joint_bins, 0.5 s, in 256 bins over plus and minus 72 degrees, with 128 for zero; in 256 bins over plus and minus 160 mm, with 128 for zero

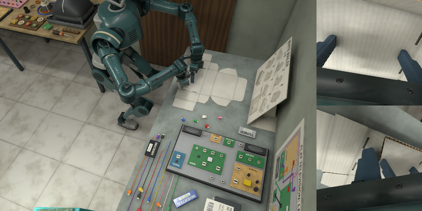R joints 77 49 -81 103 91 -79 15, 457 -163 780, 0 26 -96, -61 76 21, 0. L joints 83 5 -95 69 86 -82 64, 499 -28 735, 0 0 -100, 3 100 0, 110. Torso joints 247. Base. Camera 705 -1056 1876, -25 52 -81, 94 33 -7

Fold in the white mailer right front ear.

124 128 130 131 130 135 148 0 128 128 128 128 128 128 128 255 128 128 128 128
